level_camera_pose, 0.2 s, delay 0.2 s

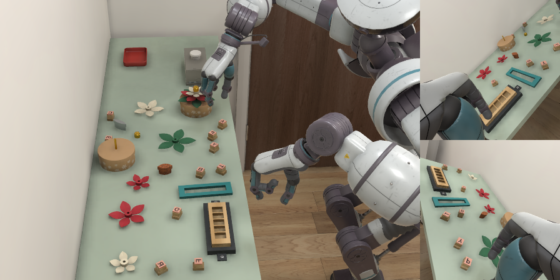R 28 991 1543, -2 100 1, -72 -1 -69, 25, tips 21 25 153, 22 86 155, 9 54 93. L 157 967 1062, 0 100 -1, 97 0 -24, 25, tips 22 -25 153, 23 -86 155, 8 -54 93. Base. Camera 1920, 0 60 80, 100 -1 0
R507748636498600501428499431025t500500500i500500500m500500500 L539742516500600499597500476025t500500500i500500500m500500500 B500500500

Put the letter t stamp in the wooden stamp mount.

R510762642500600500433500425021t500505500i500498500 L527750541499600500593501464021t500495500i500502500m500499500
